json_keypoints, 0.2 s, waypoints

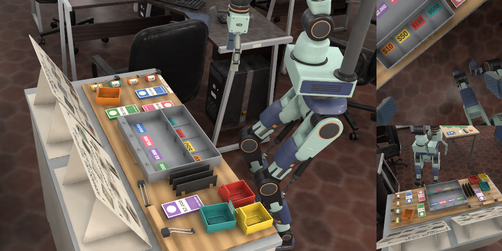R 377 243 316, 0 0 -100, 0 -100 0, 138. Base. Camera 607 1675 1103, -6 -80 -60, -100 2 7
{"arm": {"points": [377.0, 242.8, 435.9, 377.4, 322.1, 316.1, 377.4, 164.1, 315.7]}, "base": [0.0, 0.0, 0.000]}

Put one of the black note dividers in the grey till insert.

{"arm": {"points": [378.5, 244.1, 435.1, 378.5, 323.1, 315.2, 378.5, 165.1, 315.1]}, "base": [33.1, 23.1, 0.000]}
